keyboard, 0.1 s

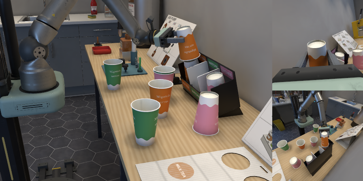R 205 238 1149, 85 -12 -51, -48 22 -85, 60. Camera 502, 0 39 92, 100 0 0

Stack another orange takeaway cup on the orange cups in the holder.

> d4 f7 w1 x1
